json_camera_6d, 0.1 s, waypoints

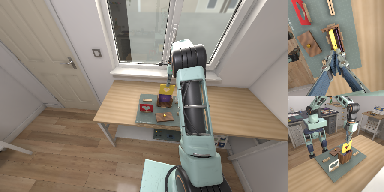R 199 -99 793, 1 70 72, 10 -71 69, 1. Base. Camera 767, 0 -70 -71
{"arm": {"position": [0.199, -0.099, 0.793], "rotation": [-0.995, -0.070, 0.076, 0.103, -0.712, 0.695], "gripper": 0.001}, "base": [0.000, 0.000, 0.000]}

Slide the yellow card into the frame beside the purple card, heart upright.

{"arm": {"position": [0.198, -0.093, 0.800], "rotation": [-0.995, -0.067, 0.070, 0.097, -0.715, 0.692], "gripper": 0.000}, "base": [0.000, 0.000, 0.000]}
